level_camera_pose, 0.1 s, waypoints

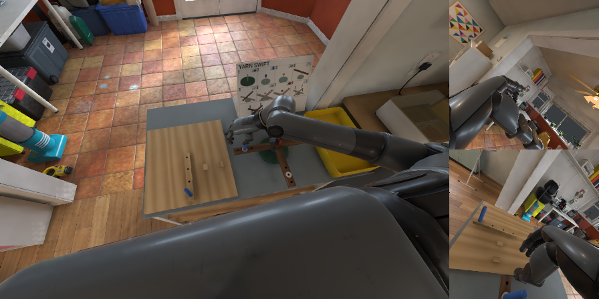R 54 555 338, -5 100 1, -98 -6 20, 35, tips 17 21 123, 26 72 125, 6 72 125, -13 40 67. L -537 4 204, -10 -1 100, 97 24 10, 96, tips 17 13 122, 29 -106 123, 6 -107 125, -18 -107 121. Base. Head -13 62. Camera 777, 0 88 48, 100 0 0
R513639334495600501402494520035t500500500i500500500m500500500r500500500 L366501301490499600597524510096t500500500i500500500m500500500r500500500 B500500500 E500500

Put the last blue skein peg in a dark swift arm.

R508638330495600501401495513035 L365501301
